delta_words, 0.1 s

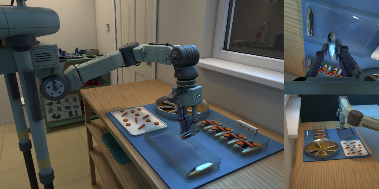R 162 356 645, 11 99 -13, -64 17 75, 23. Base. Camera 451, 0 34 94, 100 0 0

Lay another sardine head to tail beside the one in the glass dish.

R left 8 down 3 near 50 tipnear 1 cw 9 tipright 1 close 2 B500500500
